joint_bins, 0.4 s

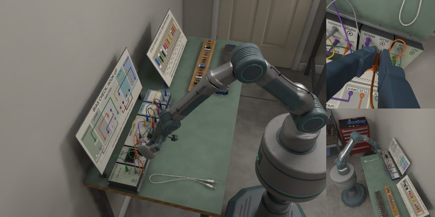R joints -24 39 100 -21 19 37, 647 243 151, 41 5 -91, -10 99 1, 10. Torso joints 267. Base. Camera 252 995 1328, 26 -63 -73, -94 -33 -5

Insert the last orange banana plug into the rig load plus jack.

129 149 115 127 122 137 0 128 128 128 128
